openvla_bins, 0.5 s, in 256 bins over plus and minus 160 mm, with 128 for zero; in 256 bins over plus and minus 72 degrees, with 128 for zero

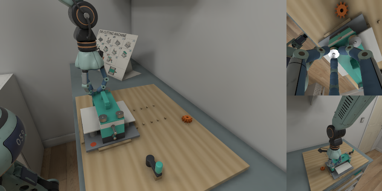R -189 -22 573, -3 87 49, 77 33 -55, 22, tips 0 -19 145, 15 10 145, -17 9 145. Base. Camera 1237, 3 -87 -49

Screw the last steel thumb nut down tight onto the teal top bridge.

128 128 128 129 91 107 34 128 129 127 128 128 127 128 128 128 128 128 128
